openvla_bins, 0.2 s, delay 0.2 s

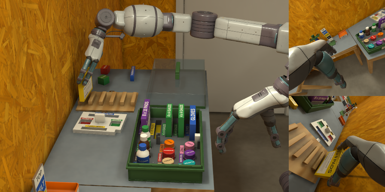R -249 -92 1983, -40 81 43, -8 44 -89, 119, tips 22 -19 148, 30 126 155, 5 136 151. L 271 123 1194, 2 90 44, 100 -4 3, 119, tips 21 14 152, 30 -130 154, 6 -130 154. Base. Camera 913, -2 -90 -44

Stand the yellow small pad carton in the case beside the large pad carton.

138 127 117 128 128 128 255 128 128 128 128 128 128 128 128 128 128 128 128 128 128 128 255 128 128 128 128 128 128 128 128 128 128 128 128
